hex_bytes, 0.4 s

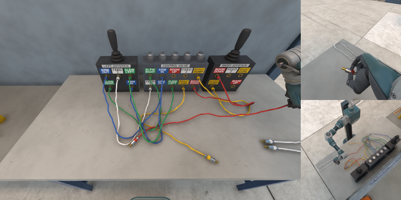R 604 373 328, 40 87 29, 31 17 -94, 2, tips 16 35 106, 19 59 109, 7 46 62, -10 44 55, -22 42 50. Base. Head 0 47. Camera 517, 0 73 68, 100 0 0

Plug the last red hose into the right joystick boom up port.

808800807800800800FFF7E87AF8427EA8498408008008128037FD8137FA800812800800800800800
